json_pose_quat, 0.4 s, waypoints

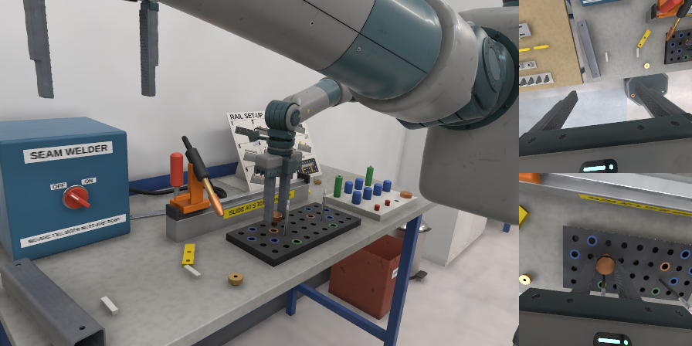R 492 45 67, 0 -1 -100, -1 -100 1, 39. L 419 510 398, 0 0 -100, 0 -100 0, 128. Base. Camera -98 726 444, 67 -69 -28, -71 -71 6
{"right": {"position": [0.492, 0.045, 0.067], "rotation": [0.003, 1.000, -0.004, 0.000], "gripper": 0.039}, "left": {"position": [0.419, 0.510, 0.398], "rotation": [0.001, 1.000, 0.001, -0.001], "gripper": 0.128}, "base": [0.000, 0.000, 0.000]}

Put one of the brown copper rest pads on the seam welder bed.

{"right": {"position": [0.492, 0.045, 0.065], "rotation": [0.001, 1.000, -0.004, 0.000], "gripper": 0.029}, "left": {"position": [0.419, 0.510, 0.399], "rotation": [0.001, 1.000, 0.000, -0.001]}}
